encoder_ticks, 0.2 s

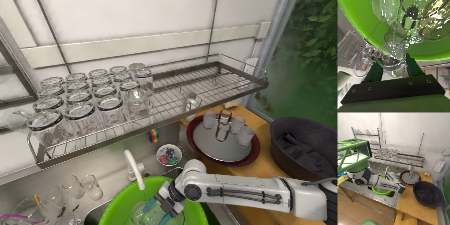R joints 54 58 -114 109 84 -48 -86, 717 178 402, -13 68 -72, -72 -57 -41, 60. Torso joints 610. Base. Head -15 38. Camera 526 172 1014, 76 -21 -62, -26 -97 0
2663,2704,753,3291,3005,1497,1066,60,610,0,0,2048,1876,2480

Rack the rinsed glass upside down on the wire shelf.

2672,2677,794,3237,3148,1458,987,50,610,0,0,2048,1876,2480
